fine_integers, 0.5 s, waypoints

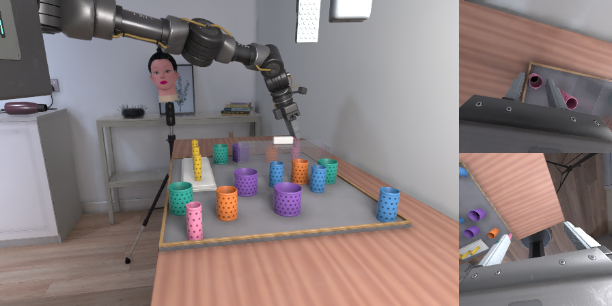R 574 -137 1134, 0 0 -100, 0 -100 0, 110. L 689 636 882, 36 8 -93, 22 -98 0, 43. Camera 517 -375 1094, -6 96 -27, 100 6 -1
57375,-13685,113411,-31416,-3,3,11000,68870,63576,88215,-30314,-3325,-5835,4278

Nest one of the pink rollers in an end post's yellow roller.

57385,-13637,113421,-31419,11,7,11000,68896,63632,86159,-30303,-3316,-5864,4278
